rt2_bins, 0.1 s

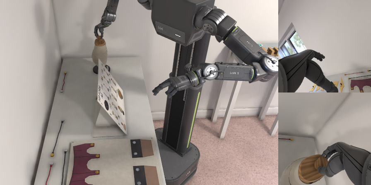R 101 -625 276, 1 0 -100, 4 -100 0, 26, tips 12 20 104, 20 58 105, 5 59 105, -8 35 47, -18 35 43. L 471 261 463, 50 -35 -79, -81 14 -57, 81, tips 13 10 103, 20 -89 104, 5 -89 105, -8 -33 56, -18 -33 50. Base. Camera 1168 784 1124, -58 -54 -60, -70 71 4

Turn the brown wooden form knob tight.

0 128 128 128 128 128 88 219 128 128 128 128 128 128 128 128 128 128 128 128 128 128 128 128 128 128 128 128 128 0 128 128 128 128 128 128 128 128 128 128 128 128 128 128 128 128 128 128
